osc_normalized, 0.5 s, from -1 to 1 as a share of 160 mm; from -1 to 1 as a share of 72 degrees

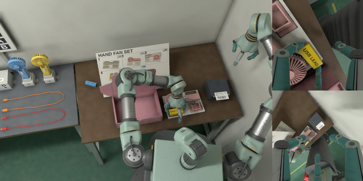R 546 -242 1233, 0 0 -100, -87 -50 0, 73, tips 0 -44 147, 39 22 146, -38 22 146. L 388 3 853, -29 -14 -95, -91 -26 31, 92, tips 0 61 147, 45 -23 147, -45 -23 147. Base. Camera -231 184 2299, 46 4 -89, 10 -100 0

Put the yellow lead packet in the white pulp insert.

[-0.001, 0.002, 0.001, 0.000, 0.000, 0.000, -0.02, 0.000, 0.000, 0.000, 0.000, 0.000, 0.000, 0.000, 0.000, 0.000, 0.011, 0.014, -0.025, -0.007, 0.008, 0.004, -0.09, 0.000, 0.000, 0.000, 0.000, 0.000, 0.000, 0.000, 0.000, 0.000, 0.000, 0.000, 0.000]
